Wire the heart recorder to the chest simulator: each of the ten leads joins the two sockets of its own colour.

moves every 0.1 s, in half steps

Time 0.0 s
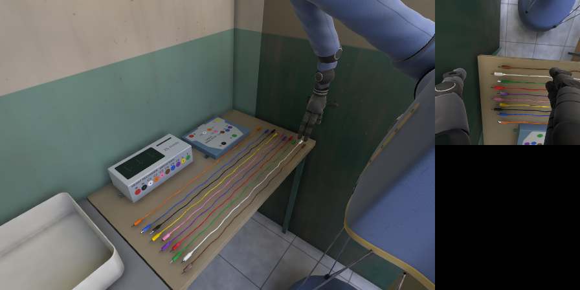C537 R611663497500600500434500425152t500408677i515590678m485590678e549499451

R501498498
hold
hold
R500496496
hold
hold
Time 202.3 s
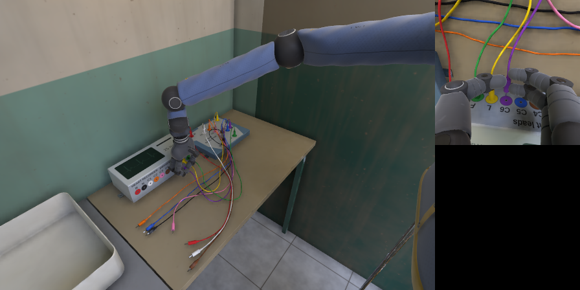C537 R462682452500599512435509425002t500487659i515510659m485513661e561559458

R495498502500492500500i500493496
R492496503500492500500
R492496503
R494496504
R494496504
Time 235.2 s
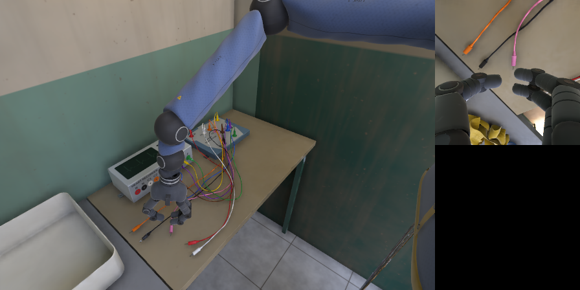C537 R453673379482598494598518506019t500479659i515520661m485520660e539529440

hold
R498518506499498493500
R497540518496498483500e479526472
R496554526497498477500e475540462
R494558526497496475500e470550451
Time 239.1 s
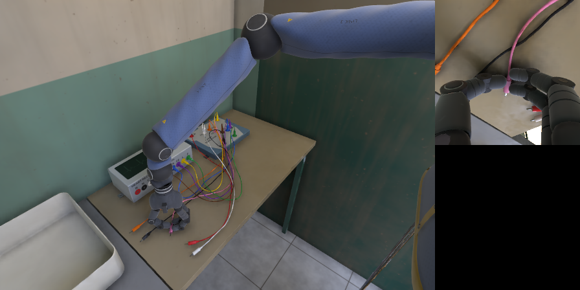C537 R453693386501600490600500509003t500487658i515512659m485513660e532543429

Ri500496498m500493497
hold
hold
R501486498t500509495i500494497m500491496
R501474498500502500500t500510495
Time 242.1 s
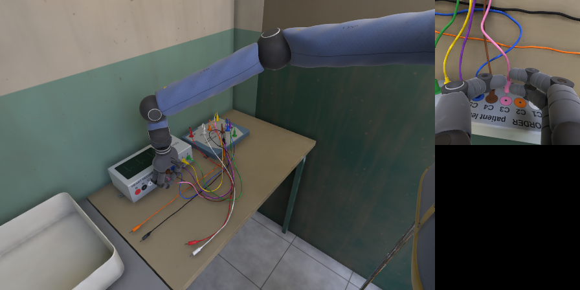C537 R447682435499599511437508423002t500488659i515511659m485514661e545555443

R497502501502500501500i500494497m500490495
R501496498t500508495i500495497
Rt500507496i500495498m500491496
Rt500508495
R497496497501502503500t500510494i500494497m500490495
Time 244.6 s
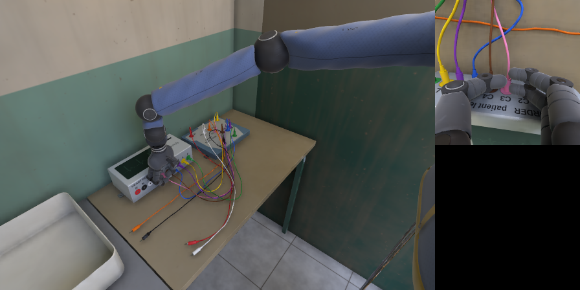C537 R441682439498599513435509425002t500487659i515511660m485513661e542556439

Rt500495499i500506500m500503498
Rt500494500i500507501m500504499
Rt500494501i500506501m500504500
Rt500495501i500502500m500504500
Rt500495501m500503500
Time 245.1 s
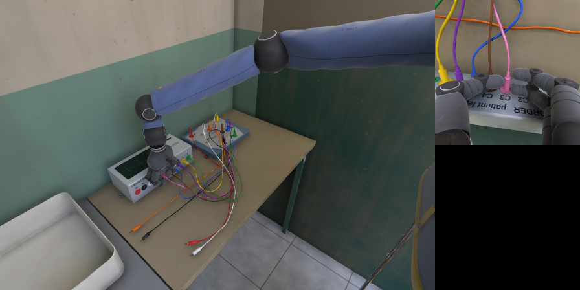C537 R441682439497599513435509425013t500482657i515517660m485517660e542556439

R503494499t500496502m500503500
R503474497
R504450495500496500500t500495501i500503500m500504500
R507430488499476497500t500498500m500502500
R509424478497454497500t500500499m500501500e508444523
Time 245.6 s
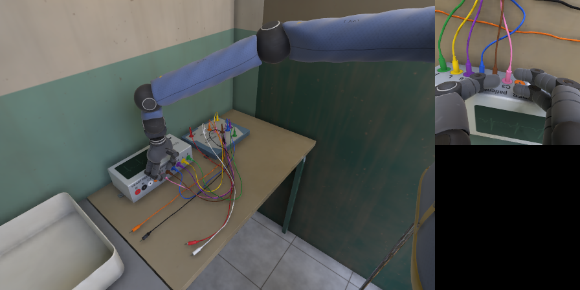C537 R442671438496599513445509417021t500477659i515519660m485521660e544550443

R499442456496444500500m500499500e503452514
R484464433492442503500
R474484422491444507500t500501500
R469496422491446511500
R469502422492448514500
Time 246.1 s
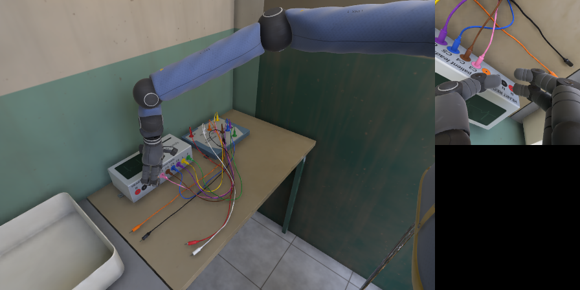C537 R435665420486599502495501400019t500478658i515520660m485520660e545542446

R471502423496450516500
R471504423499452517500e486502486
R469506422502452516500
R468508420505450515500
R470514421507448516500
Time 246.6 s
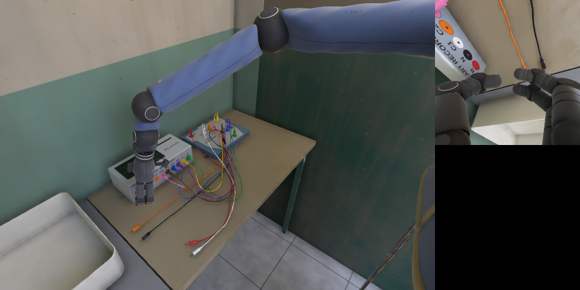C537 R426667399474596495540506409019t500478658i515520660m485520660e541541442

R472516426508448516500
R478520437508450516500
R483518447507458514500
R488518461504468510500e488508482
R494508478501482507500e488502487
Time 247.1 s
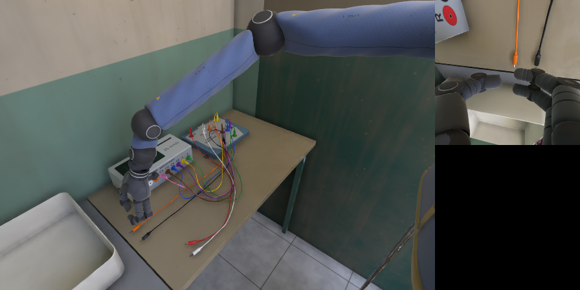C537 R420673385466594489571518432019t500478658i515520660m485520660e536542435

R499500491501494503500e496504494
hold
hold
R504520502501502487500
R507544503502502473500
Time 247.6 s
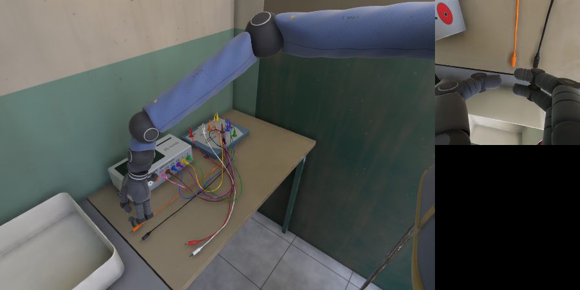C537 R421676385472595489572514432019t500478658i515520660m485520660e535543433

R507552503506502466500
R507550503507504468500
R506548500505504478500
R508548501503502488500
R508540501502500494500
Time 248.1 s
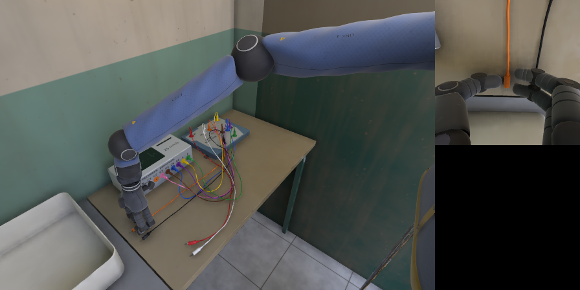C537 R423690387493599492572500431019t500478658i515520660m485520660e525552413

R504528500
R503514497
R501502498
Ri500501502
hold
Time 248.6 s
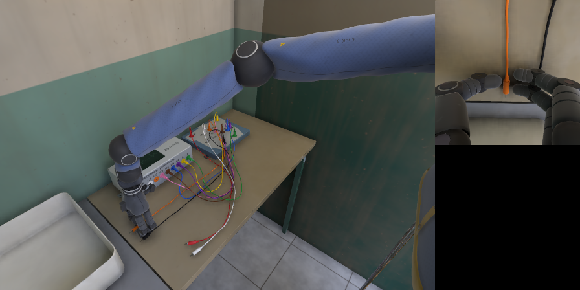C537 R423693387493599492572500431019t500478658i515519659m485520660e524555410

hold
R499498497t500503500i500498502m500497500
R497496497t500502500i500500501m500498500
Rt500505498i500497500m500496499
R499498497t500507497i500495498m500495498
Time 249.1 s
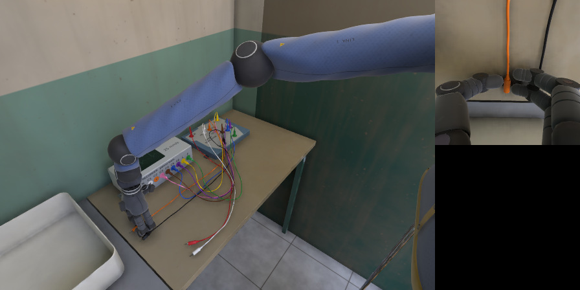C537 R423693387493599492572500431012t500482657i515517659m485517659e524555410

Rm500495498
Ri500496499m500496499
Rt500503499m500497499
Ri500498500
Rt500501501i500499501m500498501
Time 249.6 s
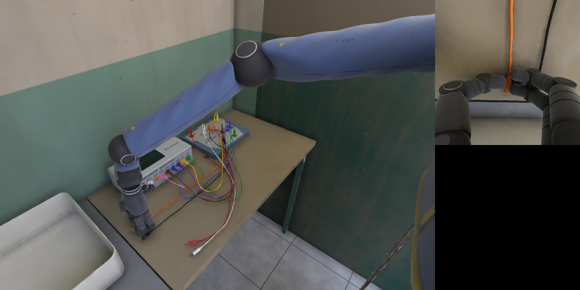C537 R423693387493599492572500431005t500486656i515513658m485514658e524555410

Rt500500501i500500501
Rt500501500m500498500
R501498498i500499500
hold
hold
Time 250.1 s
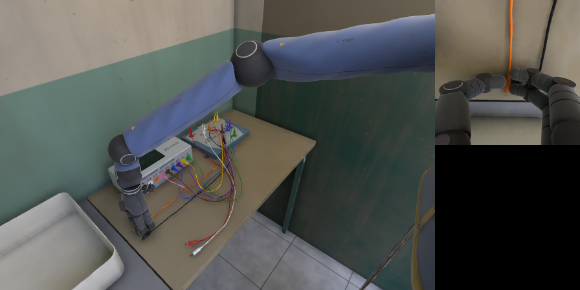C537 R423693387493599492572500431004t500486657i515513659m485513659e524555410

Rt500502500
Rm500498500
Ri500499500
hold
Rt500502499i500498500m500497499
Rt500503498i500497499
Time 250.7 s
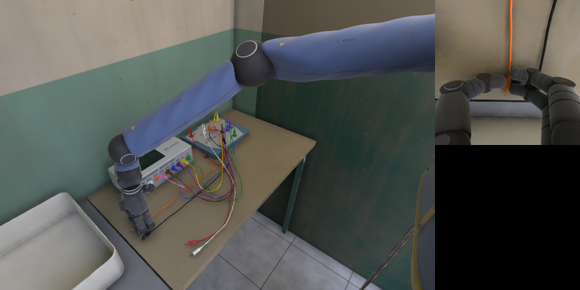C537 R423693387493599492572500431004t500487658i515512659m485513660e524555410

Rt500504498m500496498
Ri500497499m500495498
Rm500496498
R501496498t500505497i500496498m500495498
R501486498t500509495i500494497m500492496
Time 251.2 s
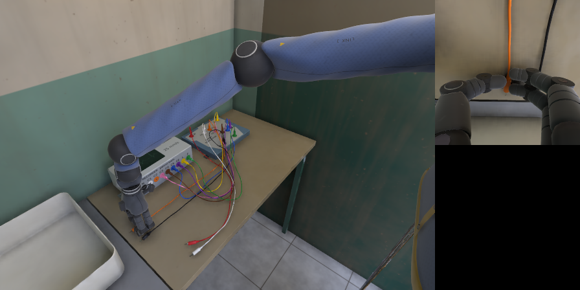C537 R423692387493599492572500431003t500487658i515511659m485513660e524555410

R501470498499502502500t500507497i500496498m500493498
R503450499497510501500i500496498m500493497
R506436502496520500500t500507496i500495498
R514432514493534497500e516470541
R522436531492548494500t500508495m500492496
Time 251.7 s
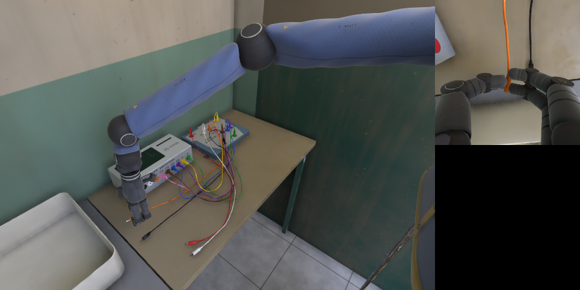C537 R424678389491599490557497418003t500487659i515511659m485513660e527547420

R534454549496558490500t500509495i500494497m500491496
R541472562499562487500t500510494i500493496m500490495
R544486566500564485500t500511493
R546492567501568483500i500493496
R547494569500568485500
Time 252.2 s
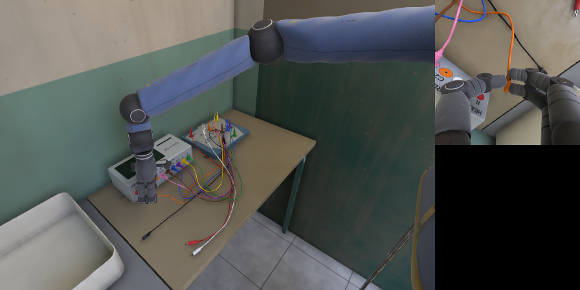C537 R436672406497600492498492400002t500487659i515511659m485513660e536547434

R545496568501564487500e528514533
R545498570508562492500
R538504565515558495500
R518524555523556501500
R493540543530550506500
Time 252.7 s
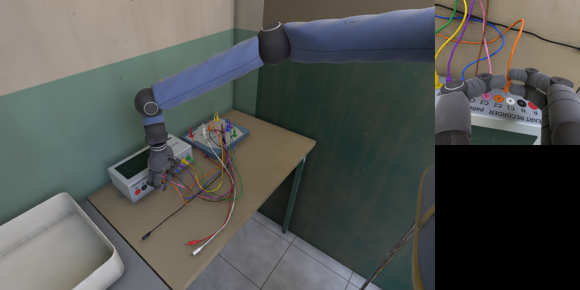C537 R445675425498600505444504417002t500487659i515511659m485513660e544551443

R480544527523530503500
R477534519
R487520510504502502500
Rt500510494i500494497m500491496
Rt500509495m500492496
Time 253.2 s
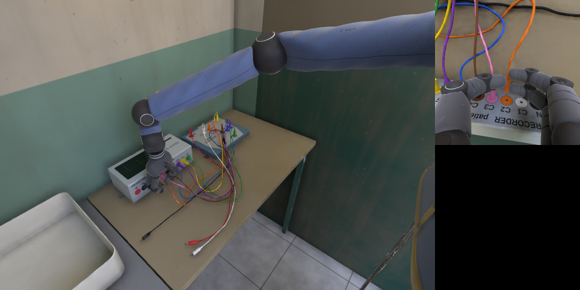C537 R441682429499599513437509423002t500487659i515511659m485513661e541556437

Rt500508496i500495498
Rt500508495
hold
R498498495
R498496495
